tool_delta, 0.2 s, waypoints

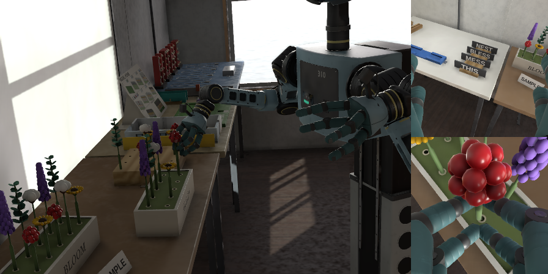R -125 565 1719, -51 69 -50, -70 0 71, 2, tips 18 -10 130, 19 9 131, -19 5 130, -19 -5 130. L 190 315 1000, -95 23 -20, -24 -13 96, 112, tips 19 66 131, 19 -66 131, -19 -66 131, -19 66 131. Base. Camera 752, -2 29 96, 100 8 0

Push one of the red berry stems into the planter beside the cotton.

R526471537505500495498t500514493i500475486m500478487r500522487 L500500500500500500500 B500500500
